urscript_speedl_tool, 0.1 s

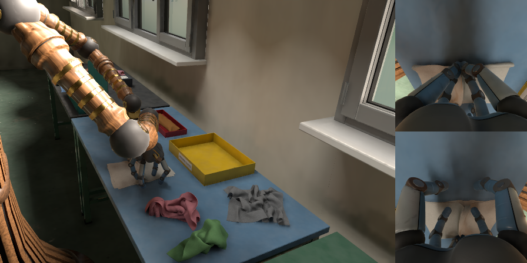R -166 774 1232, 0 100 0, -96 0 28, 87, tips 0 -54 179, 53 0 179, 0 53 179, -53 0 179. L -270 782 1426, -1 100 0, 29 0 96, 2, tips 0 8 181, 9 -3 183, -1 -14 180, -12 1 179. Base. Camera 808, 2 40 92, 100 -6 0

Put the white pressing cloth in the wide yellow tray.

speedl(in_tool([0.007, -0.014, 0.002, 0.00, 0.00, 0.00]), a=5) # right
rq_move(110) # right
set_thumb([0.000, -0.020, 0.000]) # right
set_index([0.014, 0.000, 0.000]) # right
set_middle([0.000, 0.014, 0.000]) # right
set_ring([-0.014, 0.000, 0.000]) # right
speedl(in_tool([0.000, 0.000, 0.000, 0.00, 0.00, 0.00]), a=5) # left
rq_move(255) # left
set_thumb([0.000, 0.000, 0.000]) # left
set_index([0.000, 0.000, 0.000]) # left
set_middle([0.000, 0.000, 0.000]) # left
set_ring([0.000, 0.000, 0.000]) # left
set_base([0.000, 0.000, 0.00])
